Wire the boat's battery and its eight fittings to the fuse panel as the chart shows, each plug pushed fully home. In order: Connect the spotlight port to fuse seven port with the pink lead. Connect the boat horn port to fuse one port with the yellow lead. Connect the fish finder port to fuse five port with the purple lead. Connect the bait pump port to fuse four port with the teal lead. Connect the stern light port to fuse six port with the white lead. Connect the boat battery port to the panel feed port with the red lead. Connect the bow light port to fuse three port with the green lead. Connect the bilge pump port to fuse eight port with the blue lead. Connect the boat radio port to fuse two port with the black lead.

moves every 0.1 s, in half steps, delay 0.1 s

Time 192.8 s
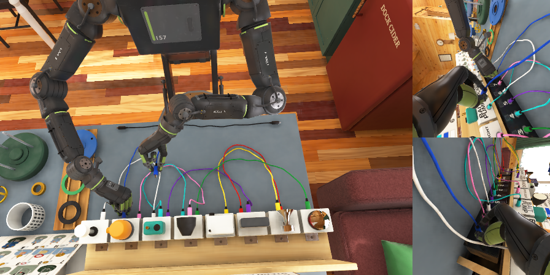C568 R415737275501570428600505505002t515535625i516558626m506545565r490542559l479541553e361679371 L451697304503569428600500504002t514465624i516440626m507456565r490458558l479459553e543685357

R506500492t502514495i501485495
R504496494
R500494496
R500496498500500500500t501516495i503484494m500501499r499501499
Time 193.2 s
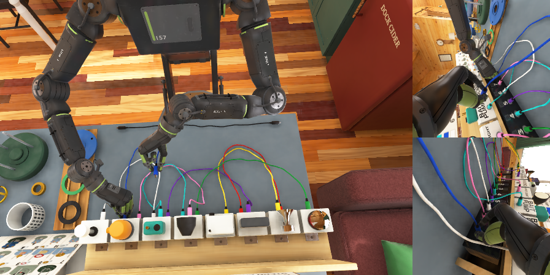C568 R416737273501570428600505505001t515535625i516558626m507545564r490543557l478542551e363679370 L451697304503569428600500504002t514465624i516440626m507456565r490458558l479459553e543685357

R500496498t501519493i503481492
Rt502522492i504478491
Rt503524490i505476489
Rt503529487i505471486
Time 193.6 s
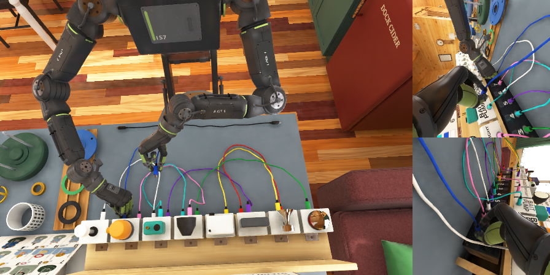C568 R416737273501570429600504505001t515535625i516558626m507545563r490543556l478542551e363679369 L451697304503569428600500504002t514465624i516440626m507456565r490458558l479459553e543685357

R500496496t503532485i506469484
hold
R500494494
R500494490t504531486
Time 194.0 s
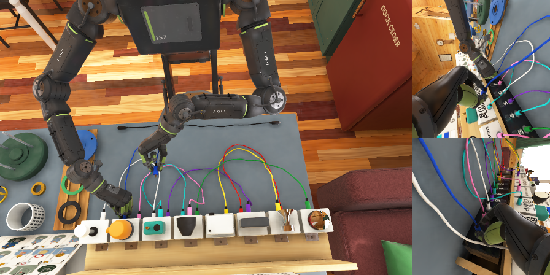C568 R416737273501570429600504505000t515536624i517558626m507545563r489543556l478542551e363679369 L451697304503569428600500504002t514465624i516440626m507456565r490458558l479459553e543685357

R500494488
R498494486
R496494486
R497492484
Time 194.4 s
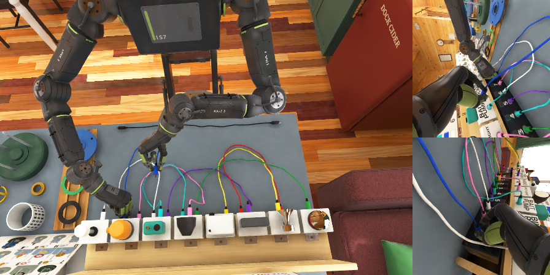C568 R416737272501571429600504506000t516536624i517558626m507545563r489543556l478542551e364680368 L451697305503569428600500504002t514465624i516440626m507456565r490458558l479459553e543685357

R497492482
R497492482
hold
R496494488
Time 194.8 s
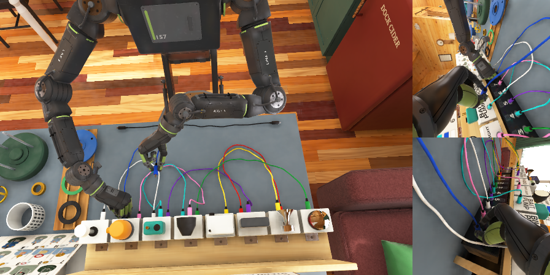C568 R416737271501571429600504506000t516537624i517558626m507545563r489543556l478542551e365680367 L451697305503569428600500504002t514465624i516440626m507456565r490458558l479459553e543685357

hold
hold
R498494492t502526489i504473488
R500496496t501523491i503476490
R502498498t501520492i503478491
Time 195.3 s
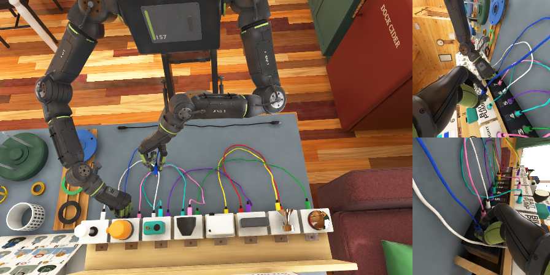C568 R416737271501571429600504506000t516537624i517558626m507545563r489543556l478542551e365680367 L451697305503569428600500504002t514465624i516440626m507456565r490458558l479459553e543685357

R504498500t501519493i502479492
Rt500513495i500485494m500499502r500499501l500499501 L502498502
R502498500t499501499i499498498m500498507r500499503l501498505
Rt500493500i500506499m500499510r500498508
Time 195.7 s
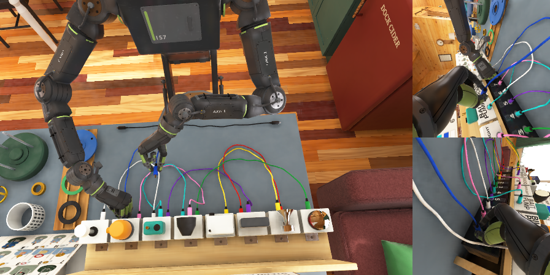C568 R416737271501570429600504505001t515536624i516558626m507545563r490543556l478542551e365680368 L451697304503569428600500504002t514465624i516440626m507456565r490458558l479459553e543685357

Rt500492500i499508500m500499505r500498507l501498506
Rt500492500i499507500m500500502l500499504
Rt500496500i499503500m500500502r500499503
Rt500499500l500500502
